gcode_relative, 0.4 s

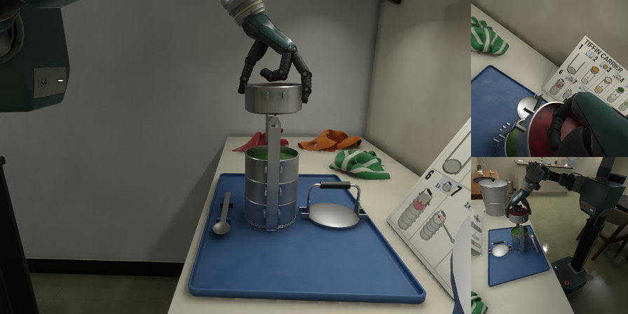R 554 -60 272, -13 5 -99, 97 -20 -14, 64, tips 7 -6 123, 19 31 85, 3 116 124, -15 113 119, -18 33 81. Camera 432 -657 325, 9 95 -30, 100 -9 -1

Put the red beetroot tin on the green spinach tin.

G91 G1 X0.2 Y-0.1 Z-45.4 A0.0 B0.0 C0.0 S49.3
